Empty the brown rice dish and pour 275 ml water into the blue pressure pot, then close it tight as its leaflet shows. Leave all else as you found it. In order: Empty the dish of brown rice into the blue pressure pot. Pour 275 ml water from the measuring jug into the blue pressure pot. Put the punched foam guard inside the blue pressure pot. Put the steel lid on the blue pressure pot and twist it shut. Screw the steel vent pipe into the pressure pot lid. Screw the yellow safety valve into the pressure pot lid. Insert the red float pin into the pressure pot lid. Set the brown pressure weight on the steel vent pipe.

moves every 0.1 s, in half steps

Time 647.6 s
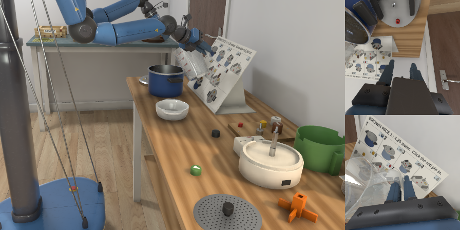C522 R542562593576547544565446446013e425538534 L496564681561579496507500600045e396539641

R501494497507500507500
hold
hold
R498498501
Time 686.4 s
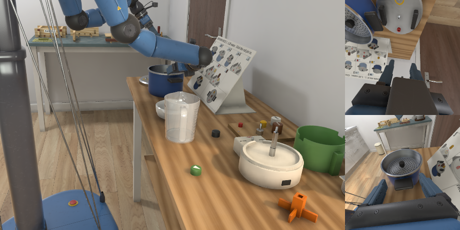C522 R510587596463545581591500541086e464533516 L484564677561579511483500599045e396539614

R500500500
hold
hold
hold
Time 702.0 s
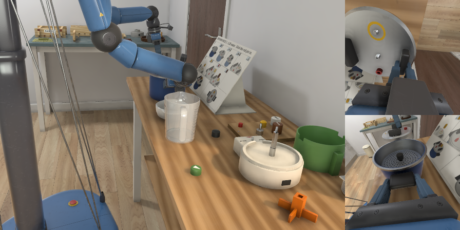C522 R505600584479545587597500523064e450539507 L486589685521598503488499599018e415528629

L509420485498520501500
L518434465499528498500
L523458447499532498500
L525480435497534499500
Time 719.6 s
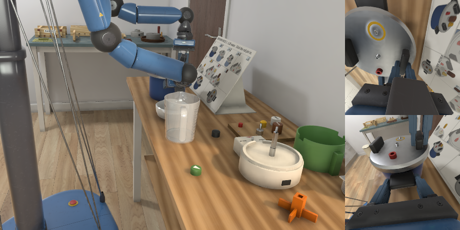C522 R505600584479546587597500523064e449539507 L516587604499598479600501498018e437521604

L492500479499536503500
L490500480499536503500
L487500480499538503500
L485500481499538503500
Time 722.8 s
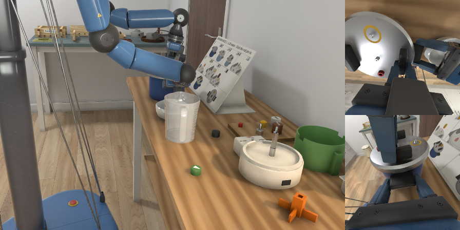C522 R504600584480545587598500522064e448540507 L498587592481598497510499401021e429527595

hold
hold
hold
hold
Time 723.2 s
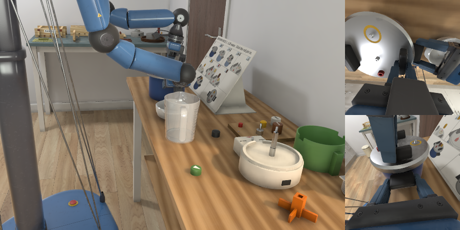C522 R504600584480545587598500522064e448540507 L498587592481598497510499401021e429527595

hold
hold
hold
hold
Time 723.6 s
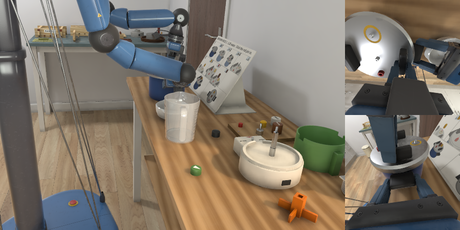C522 R504600584480545587598500522064e448540507 L498587592481598497510499401021e429527595

hold
hold
hold
hold
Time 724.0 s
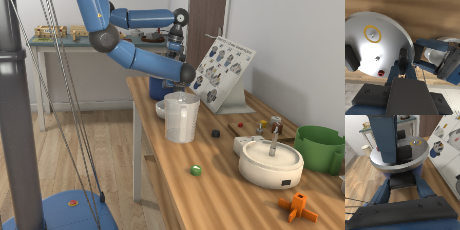C522 R504600584480545587598500522064e448540507 L498587592481598497510499401021e429527595

hold
hold
hold
hold
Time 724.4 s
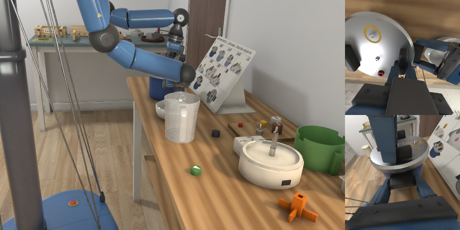C522 R504600584480545587598500522064e448540507 L498587592481598497510499401021e429527595

hold
hold
hold
hold
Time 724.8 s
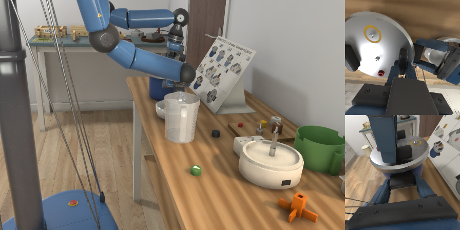C522 R504600584480545587598500522064e448540507 L498587592481598497510499401021e429527595

hold
hold
hold
hold
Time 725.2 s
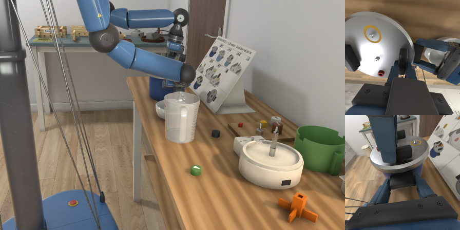C522 R504600584480545587598500522064e448540507 L498587592481598497510499401021e429527595

hold
hold
hold
hold
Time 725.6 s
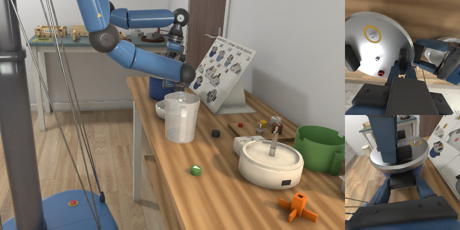C522 R504600584480545587598500522064e448540507 L498587592481598497510499401021e429527595

hold
hold
hold
hold
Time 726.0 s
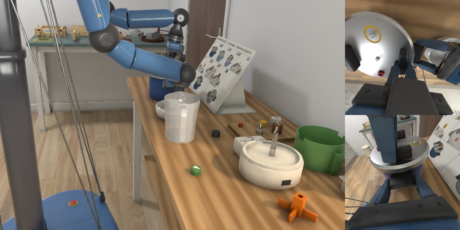C522 R504600584480545587598500522064e448540507 L498587592481598497510499401021e429527595

hold
hold
hold
hold
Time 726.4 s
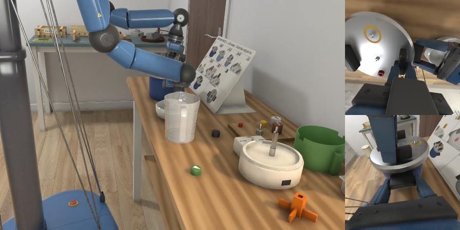C522 R504600584480545587598500522064e448540507 L498587592481598497510499401021e429527595

hold
hold
L489500502503498505500
R504496500500496500522 L496502500504488502521
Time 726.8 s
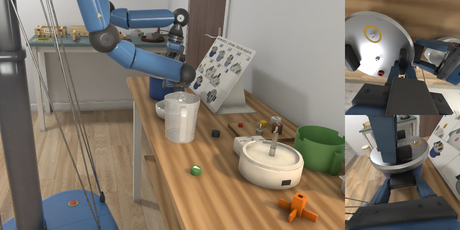C522 R505600584480545587598500522064e448540507 L498587592480598497513499401021e430527595

L496502500503492501500
hold
hold
L500500500501504502500
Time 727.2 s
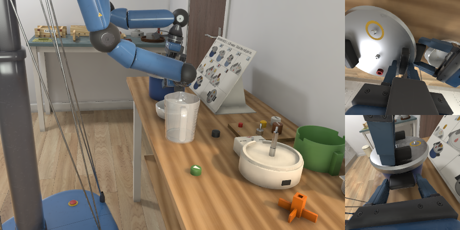C522 R505599584480545587597500523078e449540507 L498588592480598497517500401039e429527595

hold
R499496498
R502472492 L501490502498504494500
R504446483 L503476501497510488500
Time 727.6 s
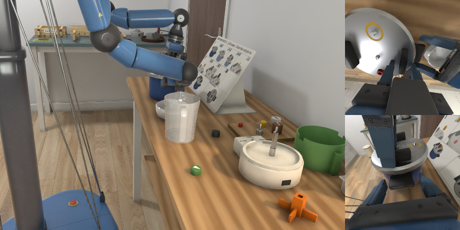C522 R506597583479545587597500524086e448540507 L498587592481598497515499401042e429527595

R502434480 L503464498494516480500
R502432480 L502456499494518475500
R504432481 L500456507493520474500
R504436481500498496497 L494460516493522474500
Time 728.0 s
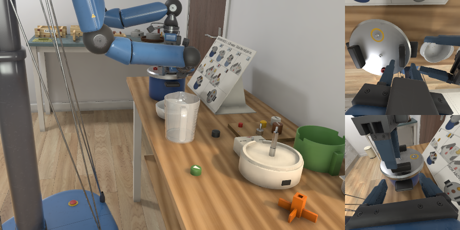C522 R506582578479546586597500523086e444541504 L499578593498600493501493400042e421532596

R510454482499492479500 L482468531493522474500
R517470478499484458500 L472478549493520474500
R524474466497470431500 L462486560493520474500
R530470455491460411486 L455488567492520472500
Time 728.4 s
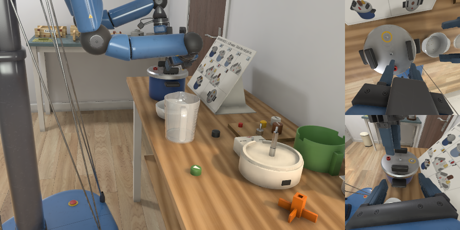C522 R510574573484553583588470536083e442541503 L493573602516598486483489402042e407538599

R534472445488452406500 L452490570492520472500
R535478440486448407493 L452490570493520474500
R536486437482444412500 L454490569495522473500
R534494434477440415494 L454490569495522473500
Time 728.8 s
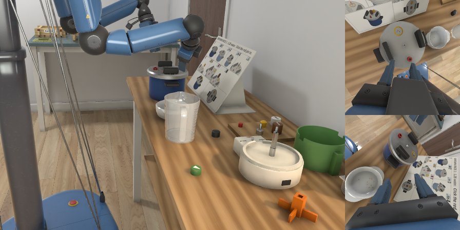C522 R517569560497569572531432567063e442541502 L483570618534591476465489407042e393541601

R534500431475436416500 L454488569494520475500
R531506433471434421493 L453488568494520475500
R530510431466432424500 L451488569493520474500
R529512430464428428500 L450488570493520474500
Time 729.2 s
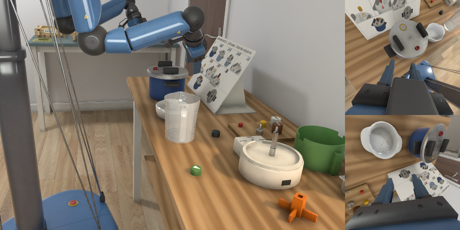C522 R524570544512581557455453576050e441541501 L472567633547581465449492414042e388542603

R529512430460424433500 L451488569493522474500
R529512430456424438500 L454488565494522475500
R531510429452422443500 L462490555496516479500
R531510429448420448500 L472494539498510485500
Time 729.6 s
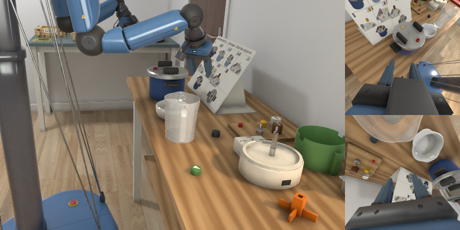C522 R531572528524589539409507540050e440542500 L462565648555569453436499423042e388541609

R531510429446418452500 L486496519497506492500
R528510428443418458500 L496498505
R529508427440418465500
R529508427437418469500
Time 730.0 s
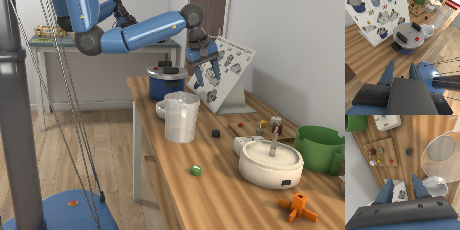C522 R537574512535592518413539470050e439542499 L461564650556566451434500425042e388540611

R528508428435418472500
R527506431435422480500
R522504446444436486500
R516502462460454492500
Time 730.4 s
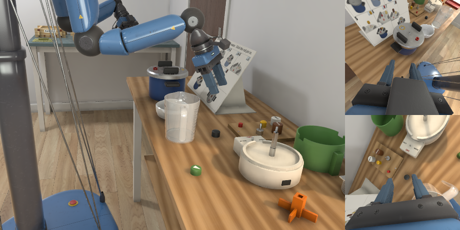C522 R543576497545589498453522415050e439542499 L461564650556567451434500425042e388540611

R508502479479476497500
hold
hold
hold
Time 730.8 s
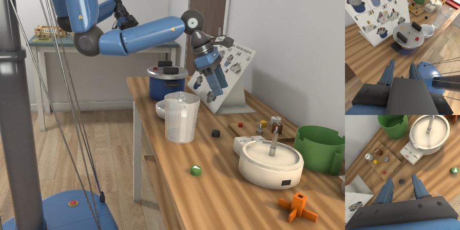C522 R544576495546588495462515408050e439542499 L461564650556567451434500425042e388540611

hold
hold
R498500501 L503500501
hold
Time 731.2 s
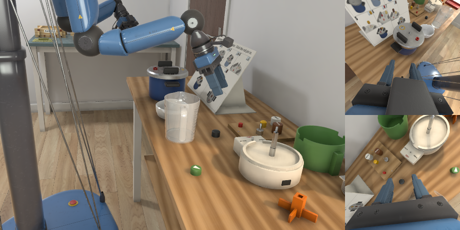C522 R544576495546588495462515409050e438542499 L461565650556567451434500425042e389540611

L500500500
hold
hold
hold
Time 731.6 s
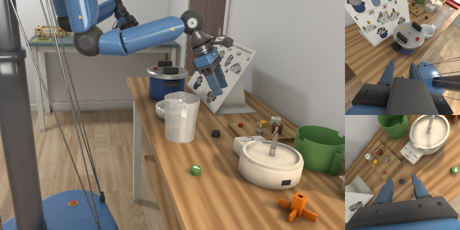C522 R544576495546588495462515409050e438542499 L461565650556567451434500425042e389540611

hold
hold
hold
hold
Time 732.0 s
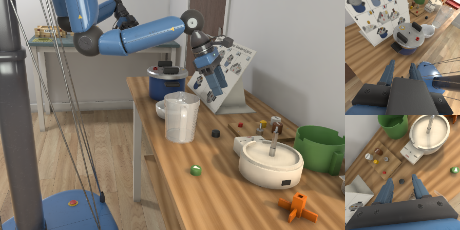C522 R544576495546588495462515409050e438542499 L461565650556567451434500425042e389540611

B500497503
B500488511
B501477521
R503502493500500500500 B502466531
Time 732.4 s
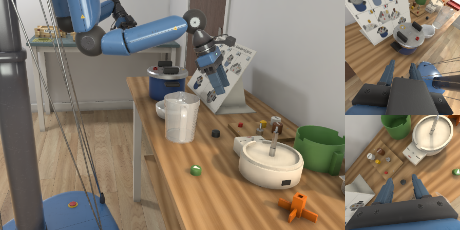C522 R547576497547588496465514407050e442542496 L459565650558566453437500423042e388540607

B502457538
B503451544
B503448547
B504448549
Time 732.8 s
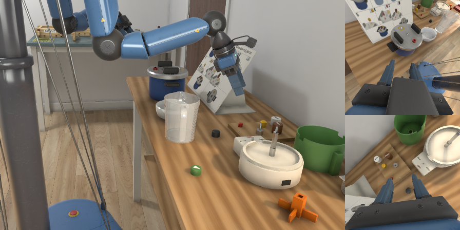C522 R563576499547588503478515404050e458542486 L456564639563567461447500415042e390540589

B503451547
B503455543
B502461537
B502470529
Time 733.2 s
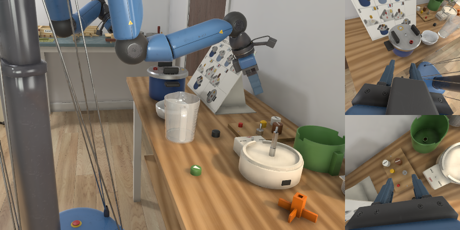C522 R577576506546588509491515402050e475542479 L452565630568567470459500409042e394540572

B501480519
B500491509
L496502505500500500500
hold
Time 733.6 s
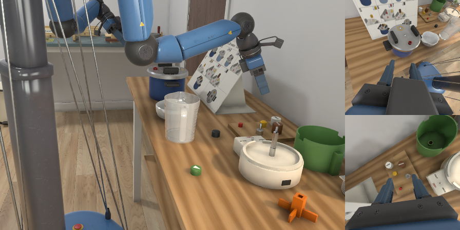C522 R581577508545588511494515401050e480542478 L452564628569567473463501407042e396540567

hold
hold
hold
hold
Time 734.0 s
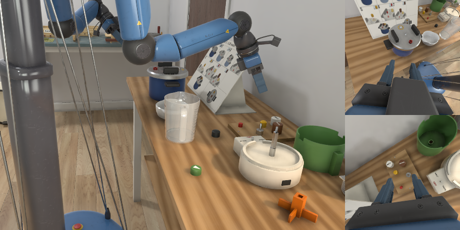C522 R580576509546588510494515401050e479542478 L451565628569567472462500407042e396540567

hold
hold
hold
hold
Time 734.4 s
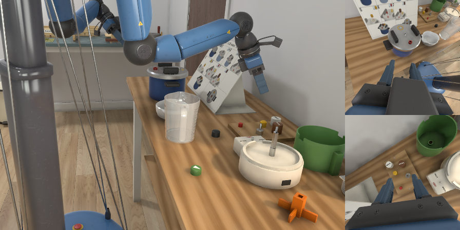C522 R581576508546588510494515401050e480542478 L452565628569567472462500407042e396540567

hold
hold
hold
hold
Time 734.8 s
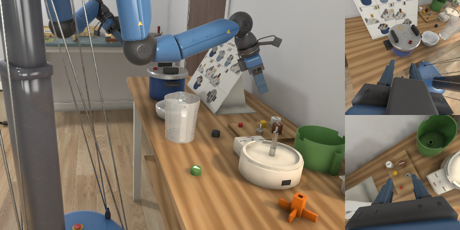C522 R581576508546588510494515401050e479542478 L451565628569567472462500407042e396540567

hold
hold
hold
hold
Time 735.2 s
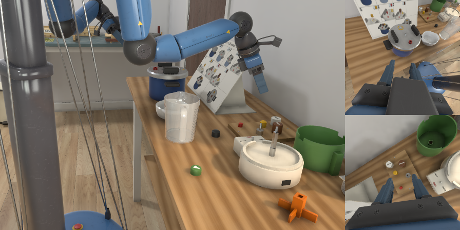C522 R580576508546588510494515401050e480542478 L451565628569567472462500407042e396540567

hold
hold
hold
hold
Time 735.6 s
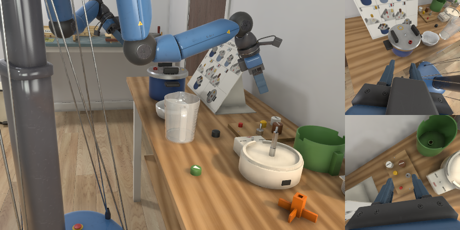C522 R581576508546588510494515401050e480542478 L452565628569567472462500407042e396540567

hold
hold
hold
hold
